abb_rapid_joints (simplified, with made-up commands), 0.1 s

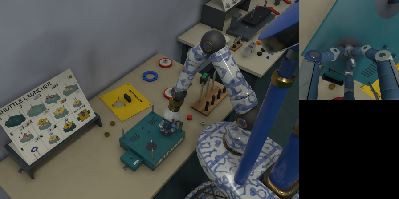R joints -3 38 12 130 17 8 -26, 405 129 840, 6 19 -98, 93 36 12, 22, tips 0 -19 146, 16 9 145, -18 10 146. Torso joints 585. Base. Camera -306 813 2022, 56 -44 -70, -62 -78 0
MoveAbsJ [-2.9,37.6,12.2,129.8,16.9,8.0,-26.1], v10, fine, tool0;
g_MoveTo 22.0;
Set_thumb [0.0,-18.6,145.9];
Set_index [15.7,9.0,144.9];
Set_middle [-17.8,9.8,145.7];
Set_torso [585.4];
Set_base [0.0,0.0,0.0];

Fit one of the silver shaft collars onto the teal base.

MoveAbsJ [-3.8,30.9,9.9,131.2,16.5,14.1,-24.5], v300, fine, tool0;
g_MoveTo 43.7;
Set_thumb [0.0,-32.6,145.9];
Set_index [27.7,16.0,145.9];
Set_middle [-28.8,16.8,145.7];
Set_base [0.0,0.2,0.0];
